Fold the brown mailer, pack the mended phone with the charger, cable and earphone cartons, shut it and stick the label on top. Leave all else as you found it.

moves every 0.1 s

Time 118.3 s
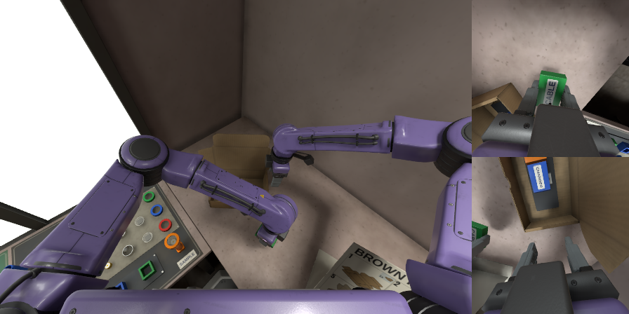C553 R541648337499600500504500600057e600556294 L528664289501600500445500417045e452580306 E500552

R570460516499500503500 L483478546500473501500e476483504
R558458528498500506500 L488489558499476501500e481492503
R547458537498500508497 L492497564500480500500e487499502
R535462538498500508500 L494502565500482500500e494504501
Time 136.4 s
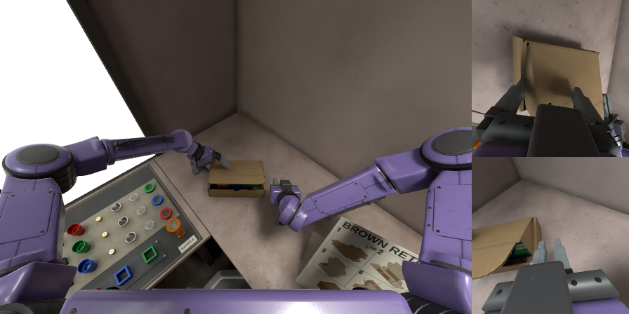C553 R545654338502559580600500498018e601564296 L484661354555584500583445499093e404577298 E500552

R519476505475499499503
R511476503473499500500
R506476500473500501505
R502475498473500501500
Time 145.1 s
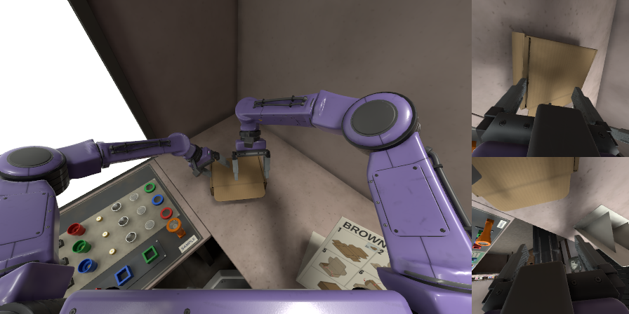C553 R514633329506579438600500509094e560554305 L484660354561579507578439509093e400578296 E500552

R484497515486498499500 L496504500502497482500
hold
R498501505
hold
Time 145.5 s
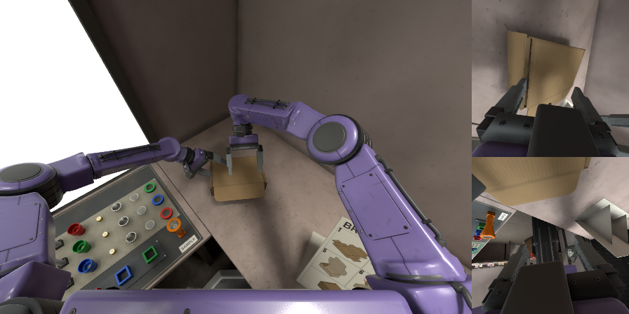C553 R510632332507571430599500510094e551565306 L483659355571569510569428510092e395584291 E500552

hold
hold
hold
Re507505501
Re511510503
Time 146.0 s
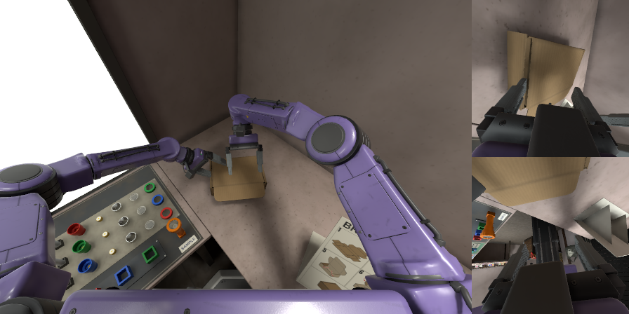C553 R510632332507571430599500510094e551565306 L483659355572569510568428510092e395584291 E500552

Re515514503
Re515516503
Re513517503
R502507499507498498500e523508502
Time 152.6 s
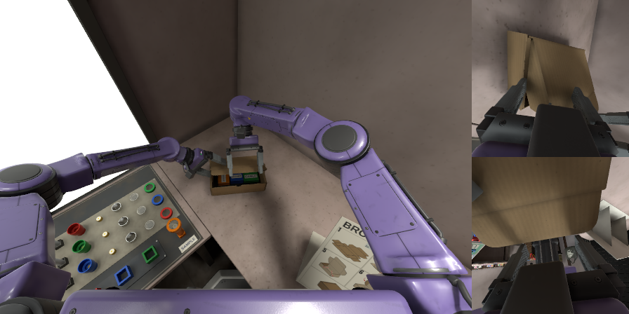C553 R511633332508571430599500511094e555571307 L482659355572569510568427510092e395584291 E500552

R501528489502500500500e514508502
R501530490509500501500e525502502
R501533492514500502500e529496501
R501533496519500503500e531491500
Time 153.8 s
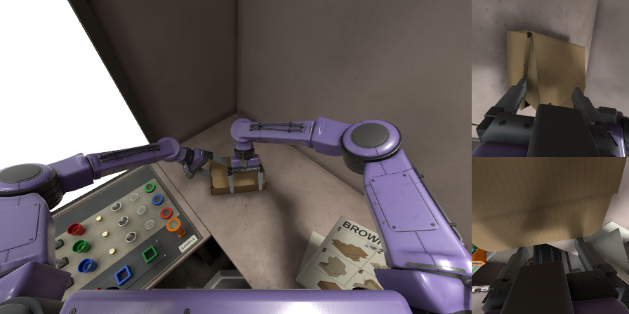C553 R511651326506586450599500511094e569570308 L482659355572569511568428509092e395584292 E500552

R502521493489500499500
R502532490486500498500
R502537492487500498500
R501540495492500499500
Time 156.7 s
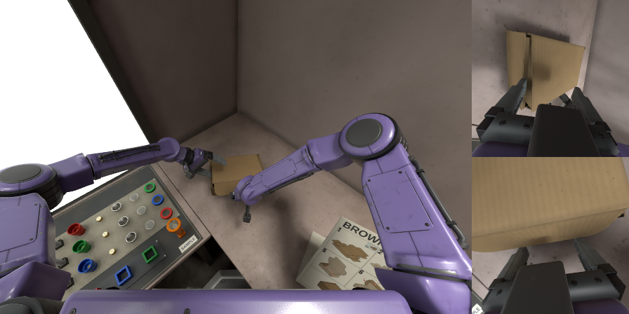C553 R511680334495593535599500513094e568565307 L483659355572569511568427510092e395584291 E500552

R500474507495501499500
R500472506489501498500
R500472506485501498500
R500474505482501498500
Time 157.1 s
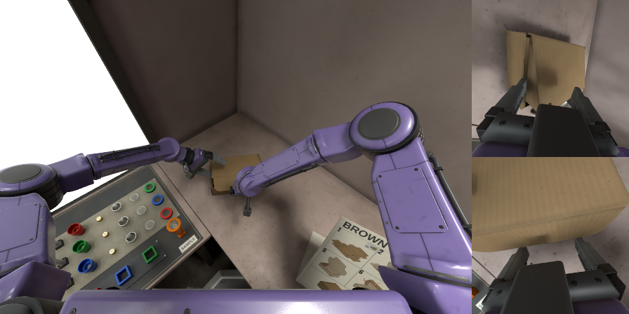C553 R511671335496595530599500513094e569557306 L483659355572569511568427510092e395584291 E500552

R499481504485501498500
hold
hold
hold
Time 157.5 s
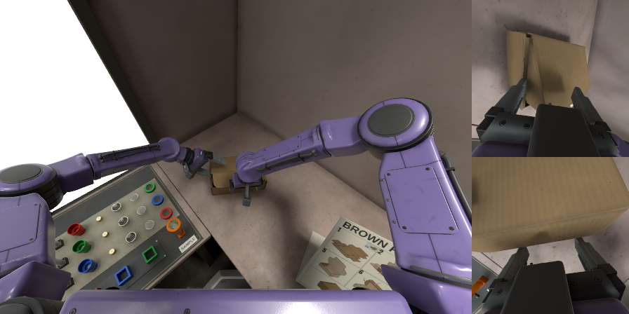C553 R511666335498598518599500513094e570556305 L482659355572569511568427510092e395584291 E500552

hold
hold
R500499508497500500500
R499498513494500500500
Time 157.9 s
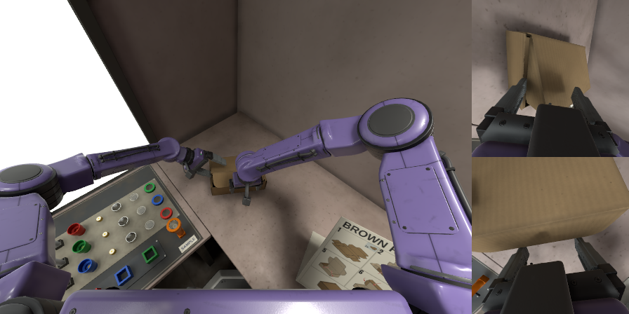C553 R511666335498599517599500513094e571556305 L482659355572569511568427510092e395584291 E500552

R499498518492500499500
R498499520491500499500
R498501520492500499500
R499502518494500499500 L502510499499500500500
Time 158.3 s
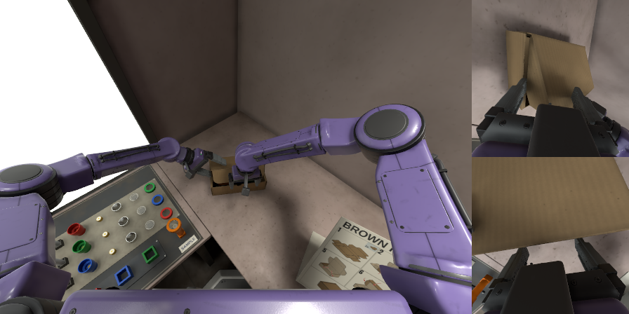C553 R510665339499600509599500514094e571560306 L483659355572569511568427509092e395584291 E500552

R499503514497500500500 L504512499499500506500
R499502509500500500500 L506515499498500512500
R500502505502500500500 L507517499497501518500e524479519
R501502502503500500500 L508518499497501521500e529475521
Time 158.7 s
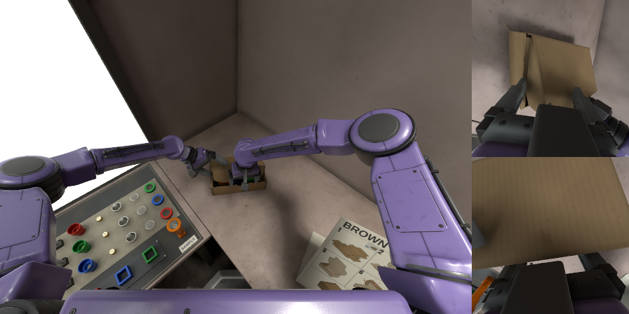C553 R510666342499600506599500514094e570562306 L484660355565576509575434511093e399580294 E500552

R501501501503500500500 L507518499497501522500e533475520
R501500500503500501500 L507518499497500522500
R500500500503500501500 L506517499497500520500
R501501499503500500500 L504516499497500518500
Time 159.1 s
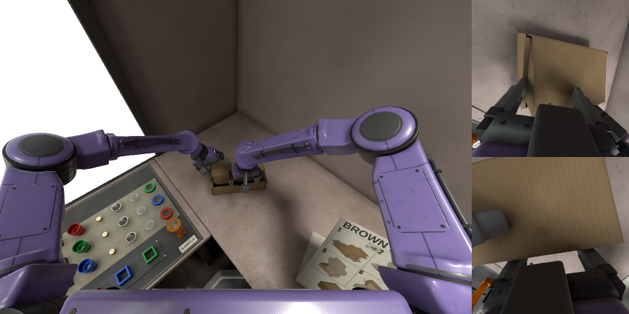C553 R510666342498600510599500514094e570561306 L485662355545589506588455513093e410571301 E500552

L503514499498500512500
hold
R500501501
hold
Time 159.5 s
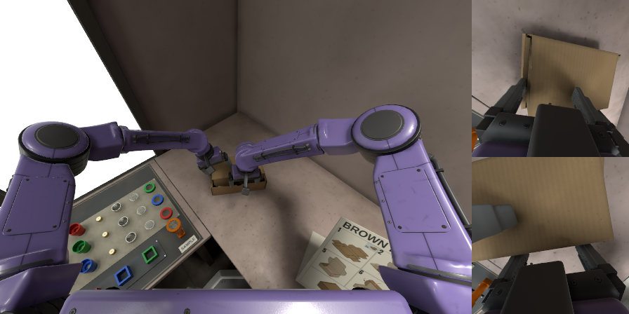C553 R510666341498599512599500514094e570560306 L486663355534594505593466514093e416567303 E500552

hold
hold
R502499496e505498499
R505495490 L501509498499500500500
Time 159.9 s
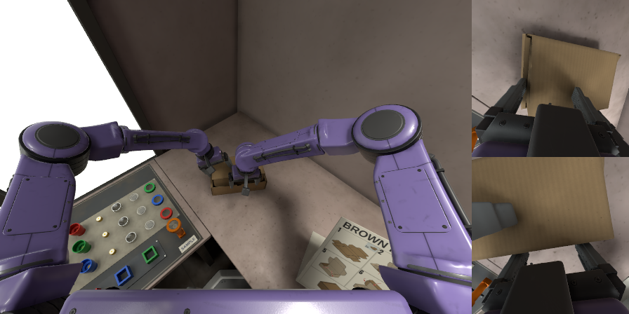C553 R510666340498599512599500514094e570560306 L486663355534594505593466514093e416567303 E500552

R515486487 L501511498499500506500
R527475488501500499500 L502513498498500513500
R538467492502498496500e531469484 L502515498497500519500
R545461499503497492495e529466481 L501515498496500523500
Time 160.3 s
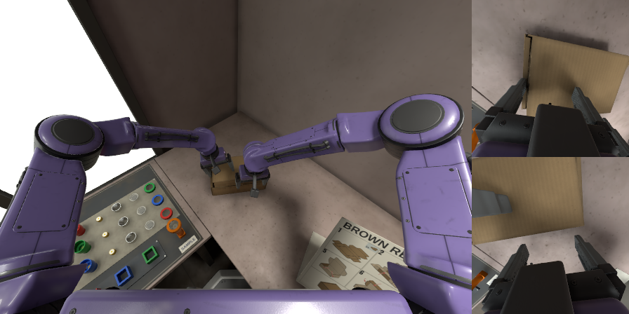C553 R519658337500599514599498515094e577553303 L486665355520598503597480514094e423565305 E500552

R546460504504496488500e523468481 L500515498496500524500
R544461508505495486490 L500515498496500524500
R538465509505495487500 L499512498498500517500
R532470508504496489500 L499508499499500510500
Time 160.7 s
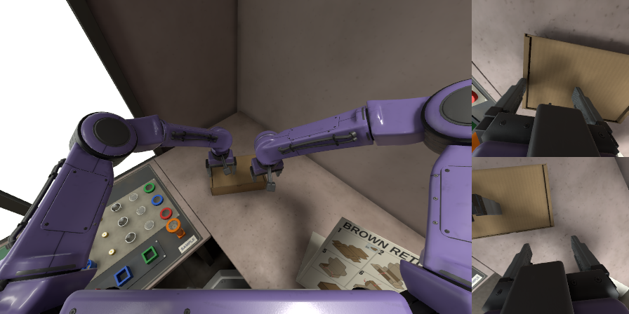C553 R532646339512597519597484520080e583543296 L486668355496600500599504514093e439565306 E500552

R522480506502498492500
L498506499
hold
hold
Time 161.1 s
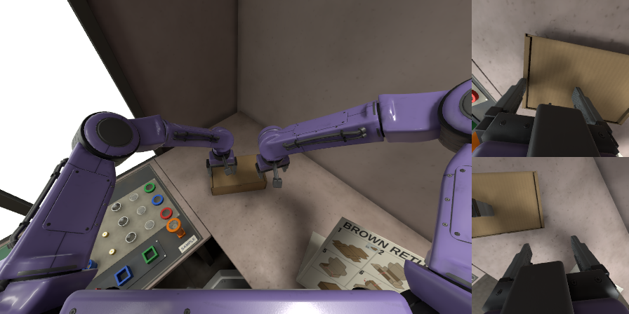C553 R536642340517596521596479521080e585539294 L487668355496600500599504514094e440564307 E500552

hold
L498506499
hold
hold
hold
R500501500
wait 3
R512490505503497493500 L498498499
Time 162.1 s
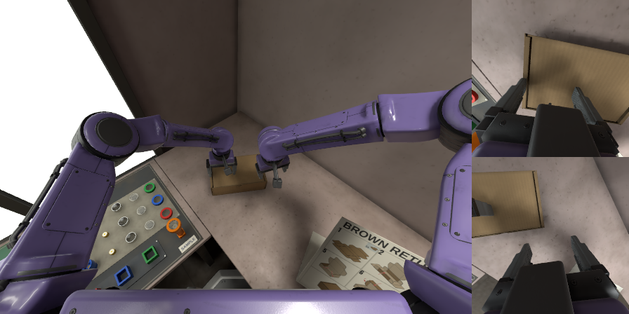C553 R536642340517596521596479520080e585539294 L487668355496600501599504514093e440564307 E500552

R526478509506494485495e496483490 L497488499
R542463514511491475500e493473483 L494476499e492485497
R552451516514488469491e490468479 L490466499500499501495
R558442517516487464500e487465475 L484463499500499500500
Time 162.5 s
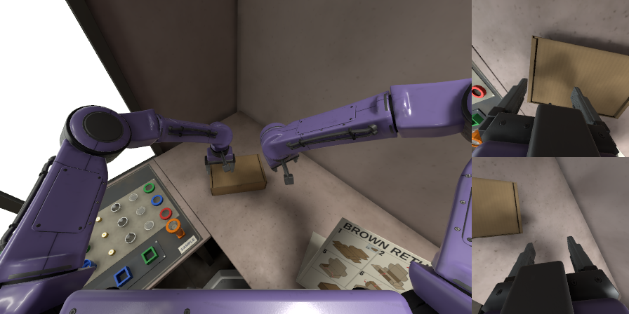C553 R549631343537586534584453526066e583532289 L484661354495600500599505514089e438561305 E500552

R561437518516486461491e487466473 L480464499500500498481
R562436520516486460500e488469473 L475467500
R562435521516486459491e490473474 L473469501500500497481
R558437519516486461500e493477476 L472471500
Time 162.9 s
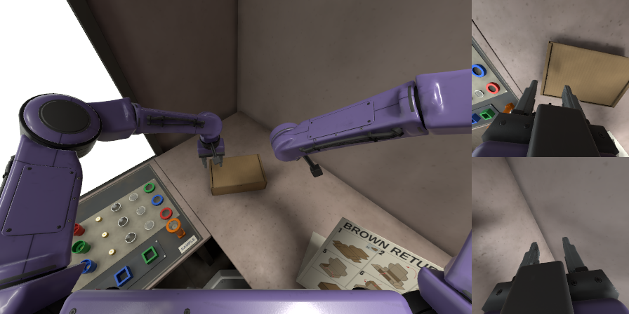C553 R568611350561557555553419525048e580522281 L477650354497600500599503514051e430553302 E500552

R553440517515487464488e496481478 L473472499500500497471
R546447514514488468500e498485482 L475475499
R538456512512491474500e499489486 L478478500500500498500
R525471508508494482500 L485486500
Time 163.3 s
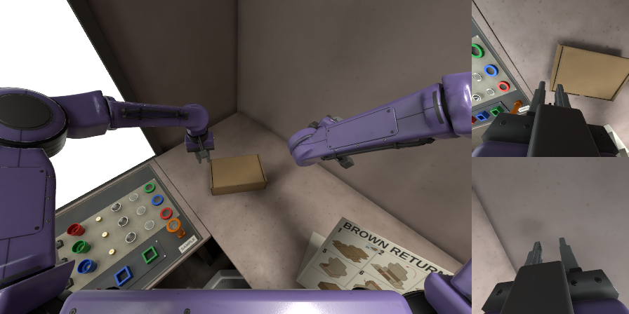C553 R581597354567530568524405518036e580517275 L470643354500600500599500514022e421548299 E500552

hold
hold
hold
hold
hold
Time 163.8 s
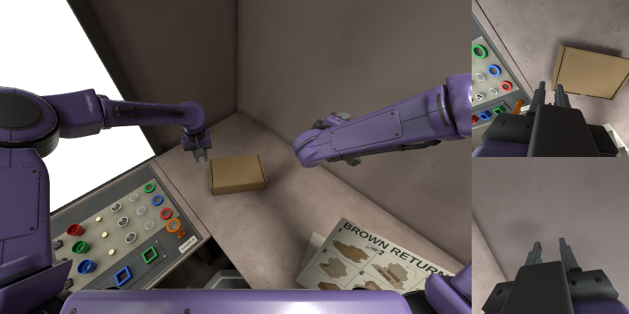C553 R584593355568521571515402515036e579516274 L468641354500600500599500514022e419547298 E500552

hold
hold
R500499499
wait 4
B498500497
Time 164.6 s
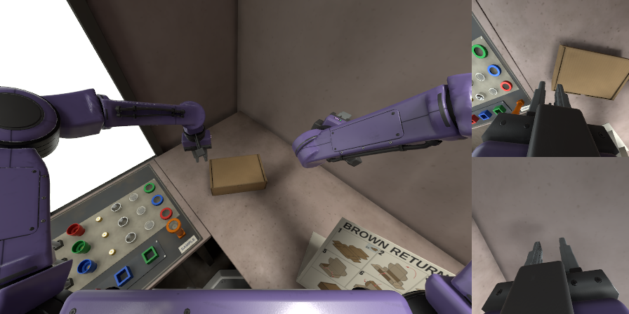C553 R584593355568521570515402515036e579516273 L468641354500600500599500514022e419547298 E500552

B492500488
B483500474
R502499496 L502498498 B474501459
R503498494 B466502447
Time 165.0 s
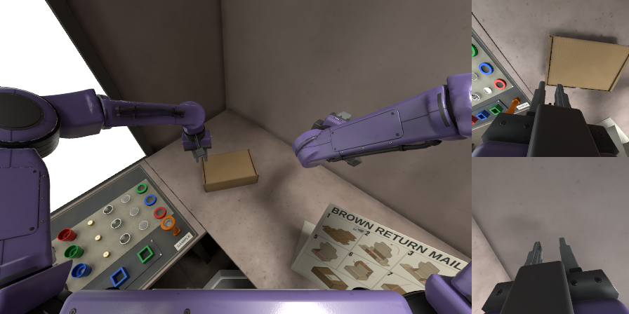C553 R585593354568521570515402515036e579516276 L468642354500600500599500514022e418547297 E500552

B460502438
R502499497 B455503433
B452503427
B450504424
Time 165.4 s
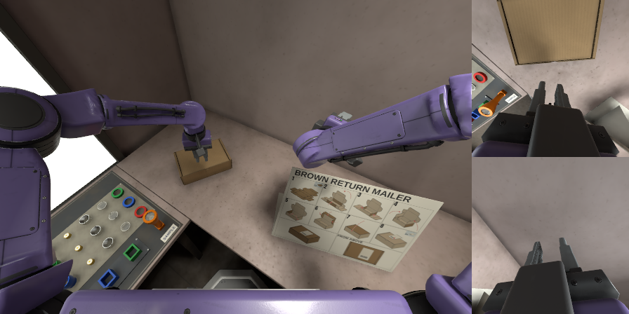C553 R585593354568521570515402515036e579516273 L468641354500600500599500514022e419548298 E500552

L500499499 B451504425
B453503429
B456503436
B461502442
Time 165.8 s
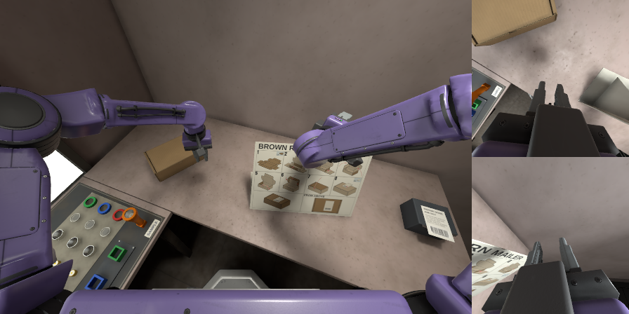C553 R585593354568521571515402515036e579516274 L468641354500600500599500514022e419548298 E500552

L498501501 B468502451
B475501463
R499501503 B484501476
R498501503 L498502502 B493501490
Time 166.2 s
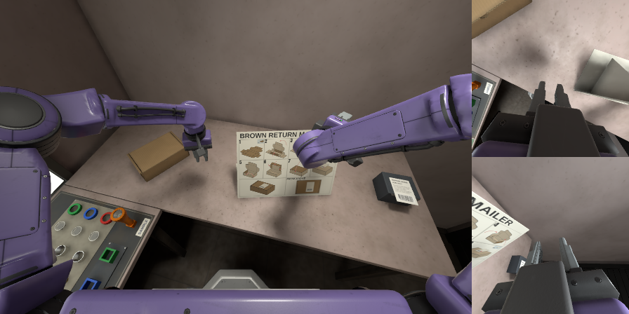C553 R585593355568521571515402515036e579516275 L468641355500600500599500514022e419548299 E500552

R497501504 L497502502
R497501504
hold
hold
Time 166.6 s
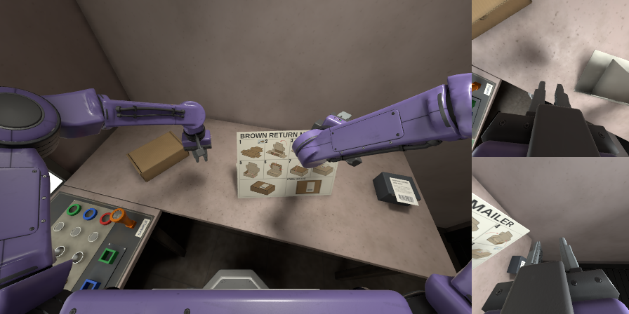C553 R585593354568521570515402515036e580516273 L468642354500600500599500514022e419547297 E500552

hold
R510507494 B500500500
R521516489
R536528481
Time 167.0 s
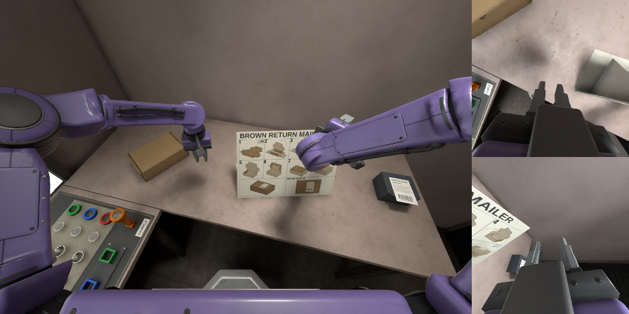C553 R588595353568521571515402515036e580517273 L468641354500600500599500514022e419547298 E500552

R548537474e523511504
R557543468e528515506
R561547465e531519509
R562548465e531522510
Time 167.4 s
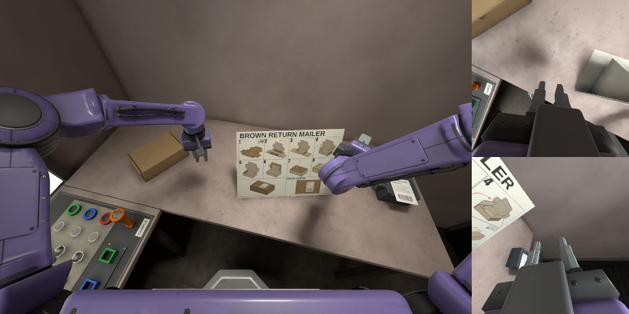C553 R605609344568521571515402515036e588520275 L468641354500600500599500514022e419548298 E500552

R562549465e531526511
R562549464
R563548464
R563548463
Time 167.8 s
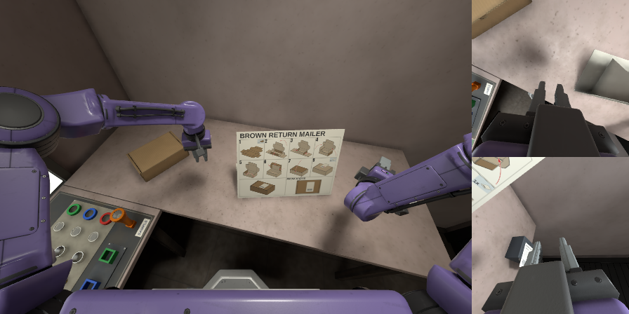C553 R623622334568521571515402515036e598529279 L468641354500600500599500514022e419547298 E500552

R563548464
R562548464
R561547465
R556543467
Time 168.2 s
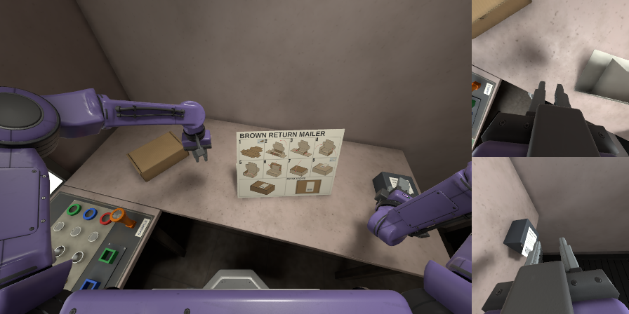C553 R642637323568521571515402515036e608542281 L468641354500600500599500514022e419547298 E500552

R551538470e516540508
R542532475e505536514
R533525480e498531517
R521516488500500500500e497523513
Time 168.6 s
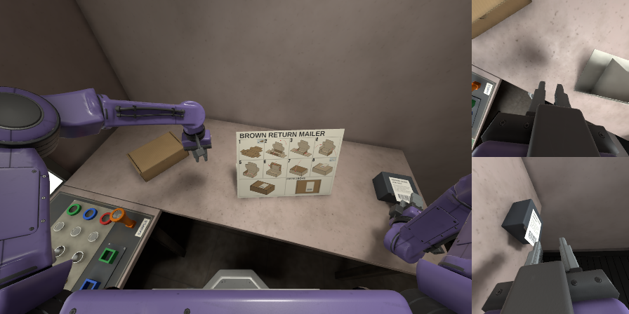C553 R658649314567521571515402515036e611554284 L468641354500600500599500514022e419548298 E500552

hold
hold
hold
hold
hold
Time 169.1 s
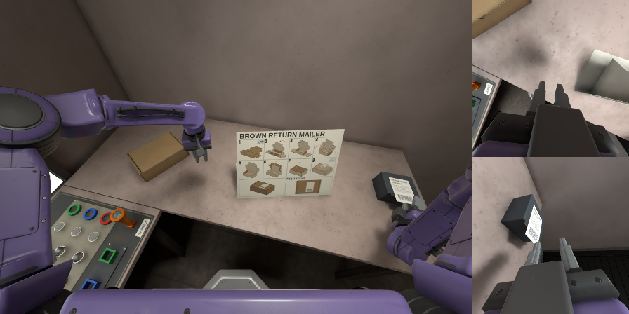C553 R660651313568521571515402515036e611557286 L468642354500600500599500514022e419548298 E500552

hold
hold
hold
R499499500
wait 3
R501511502
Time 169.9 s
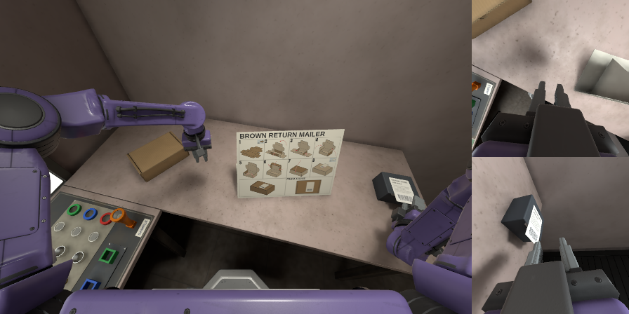C553 R660651313568521571515402515036e611557286 L468642354500600500599500514022e419548298 E500552

R503523504e500524507
R507535507e497537512
R510541511e496542512
R514536516
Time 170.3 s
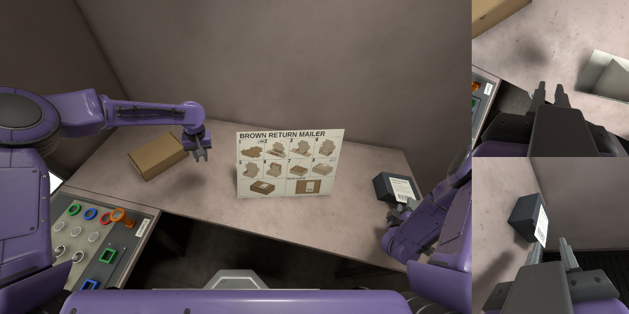C553 R662659315568520571514402515036e611566289 L468641354500600500599500514022e419547298 E500552

R517527518500501500496
R517517518
R514510516
R509505510
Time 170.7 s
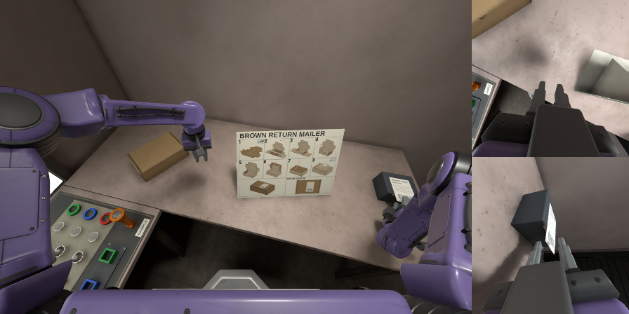C553 R667666321568520570514402514032e610574290 L468641354500600500599500514022e419547298 E500552

R505502506
hold
R501499501500500500497
hold
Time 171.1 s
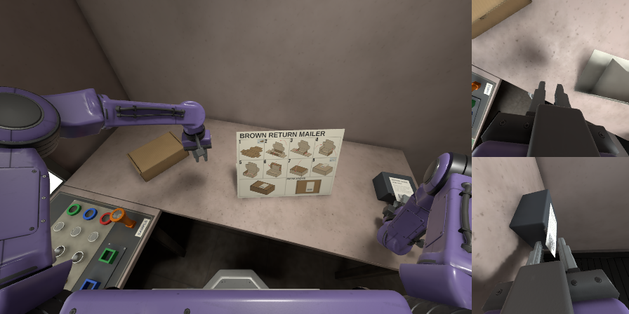C553 R668667323568520570514402514029e609574291 L468641354500600500599500514022e419547298 E500552

R500500500500500500471
hold
hold
hold
